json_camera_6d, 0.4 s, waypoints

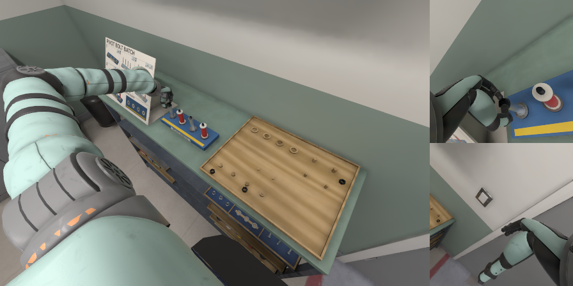R 510 47 20, 5 63 77, 64 -61 46, 81, tips 13 -10 103, 18 89 104, 3 90 105. L -206 -172 789, 4 64 77, -28 75 -61, 6, tips 15 -25 90, 15 -51 91, 6 -37 54. Base. Head 40 47. Camera 582, -6 -63 -77
{"right": {"position": [0.510, 0.047, 0.020], "rotation": [-0.763, -0.473, 0.440, 0.644, -0.614, 0.457], "gripper": 0.081, "thumb": [0.013, -0.010, 0.103], "index": [0.018, 0.089, 0.104], "middle": [0.003, 0.090, 0.105]}, "left": {"position": [-0.206, -0.172, 0.789], "rotation": [0.960, 0.185, -0.208, -0.275, 0.745, -0.608], "gripper": 0.006, "thumb": [0.015, -0.025, 0.090], "index": [0.015, -0.051, 0.091], "middle": [0.006, -0.037, 0.054]}, "base": [0.000, 0.000, 0.000], "head": [0.702, 0.819]}

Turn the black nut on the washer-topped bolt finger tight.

{"right": {"position": [0.509, 0.047, 0.020], "rotation": [-0.763, -0.474, 0.439, 0.644, -0.614, 0.457], "gripper": 0.081, "thumb": [0.013, -0.010, 0.103], "index": [0.018, 0.089, 0.104], "middle": [0.003, 0.090, 0.105]}, "left": {"position": [-0.206, -0.173, 0.790], "rotation": [0.631, 0.579, -0.516, -0.774, 0.518, -0.364], "gripper": 0.000, "thumb": [0.015, -0.030, 0.088], "index": [0.016, -0.045, 0.088], "middle": [0.006, -0.037, 0.054]}, "base": [0.000, 0.000, 0.000], "head": [0.701, 0.819]}
